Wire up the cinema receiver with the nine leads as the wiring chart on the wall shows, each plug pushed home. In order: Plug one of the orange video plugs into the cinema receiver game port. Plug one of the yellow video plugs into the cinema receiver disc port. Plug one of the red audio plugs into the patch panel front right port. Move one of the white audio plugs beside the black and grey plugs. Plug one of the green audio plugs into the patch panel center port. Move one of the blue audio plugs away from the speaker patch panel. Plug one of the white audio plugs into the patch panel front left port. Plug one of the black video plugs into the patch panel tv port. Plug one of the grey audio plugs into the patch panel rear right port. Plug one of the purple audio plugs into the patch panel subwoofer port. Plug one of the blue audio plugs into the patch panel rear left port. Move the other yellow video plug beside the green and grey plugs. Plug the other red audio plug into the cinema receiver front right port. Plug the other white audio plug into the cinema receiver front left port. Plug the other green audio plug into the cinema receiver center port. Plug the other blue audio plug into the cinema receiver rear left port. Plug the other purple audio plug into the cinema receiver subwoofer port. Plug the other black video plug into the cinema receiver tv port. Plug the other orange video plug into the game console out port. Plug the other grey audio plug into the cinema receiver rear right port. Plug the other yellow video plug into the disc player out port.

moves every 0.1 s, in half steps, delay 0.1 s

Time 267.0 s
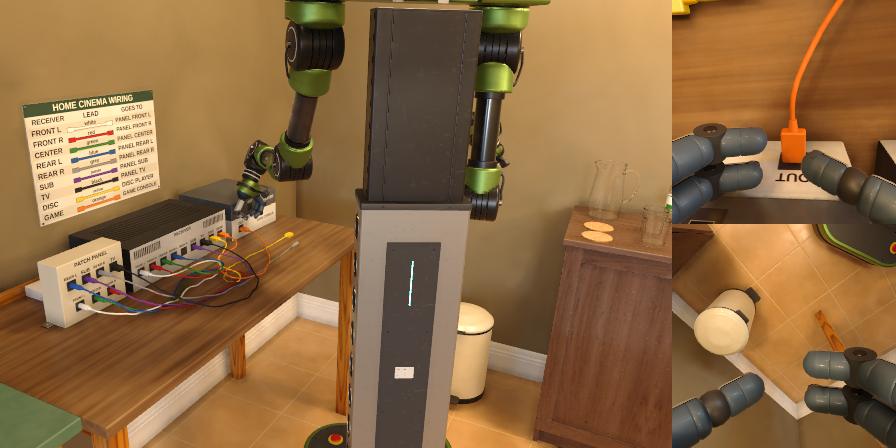C519 R622620691490599511415497448022t500480629i512520631m488519630e597604600 L431661719500599512437509423021t500519627i512481630m488480630e473594647

L579484466502576501500
L579496468504578502500t500502501m500499500
L576502468504578502500
L575508470503578504500
L575514470504578502500
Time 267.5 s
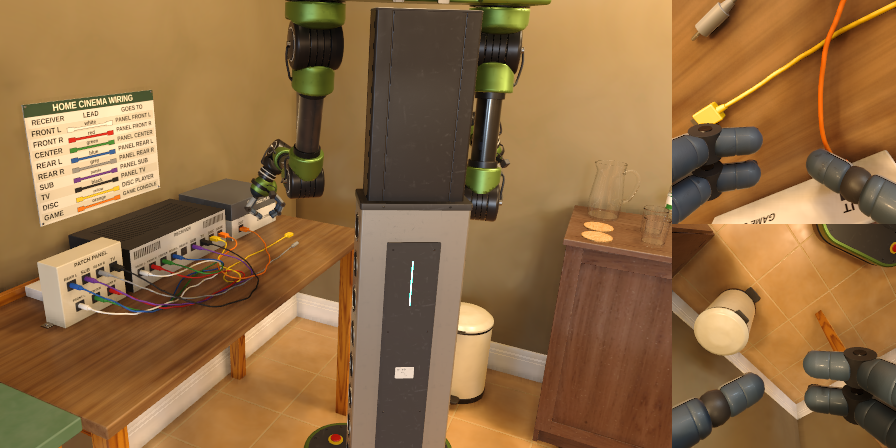C519 R622620691490599511415497448022t500480629i512520631m488519630e597604600 L447658713505599512407509465026t500522629i512479630m488479630e482601630

L575520470504578502500
L575526470504576502500
L572532471504572502500
L566536475504564502500
L559538476504556502500
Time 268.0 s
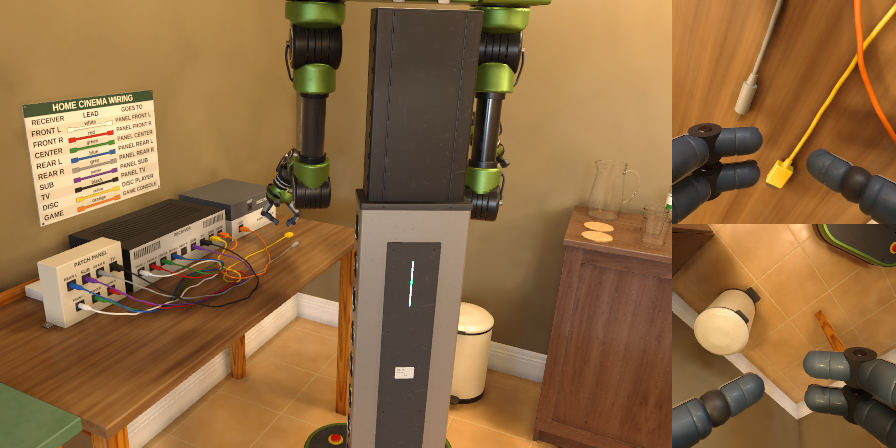C519 R622620691490599511415497448022t500480629i512520631m488519630e597604600 L461663707509599509402508516026t500522629i512479630m488479630e488604615

L550536480503544499500
L539532484503534499500
L528522489503522499500
hold
hold
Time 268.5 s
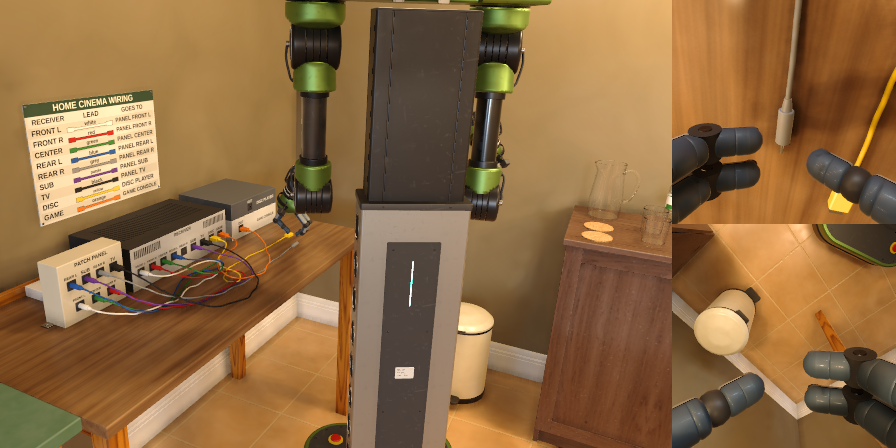C519 R622620691490599511415497448022t500480629i512520631m488519630e597604600 L470670704511599508409507541026t500522629i512479630m488479630e489605607

hold
L499500497500500500500
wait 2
L501498498
L501504498t500499500i500501500m500501500
L499518497t500493497i500505498m500506498
L497532496t500499500i500501500m500501500
